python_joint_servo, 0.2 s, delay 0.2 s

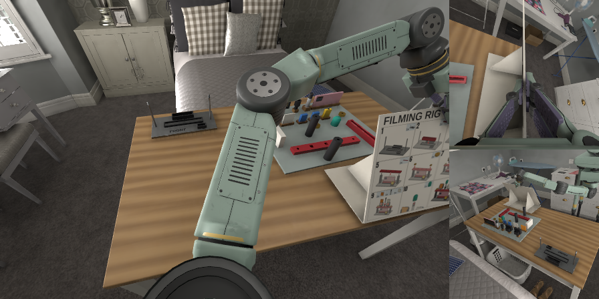R joints 20 109 87 62 44 63 -1, 505 -652 259, -39 -64 -66, -87 1 50, 2. Torso joints 600. Base. Head -12 46. Camera 235 -17 531, 68 -14 -72, -20 -98 0
arm.servo_j([0.352, 1.910, 1.513, 1.081, 0.766, 1.107, -0.012])
arm.gripper.move(0.002)
torso.move(0.600)
base.move(0.000, 0.000, 0.000)
head.move(-0.202, 0.798)

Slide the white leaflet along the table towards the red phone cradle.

arm.servo_j([0.460, 1.885, 1.535, 0.933, 0.782, 1.127, 0.025])
arm.gripper.move(0.000)
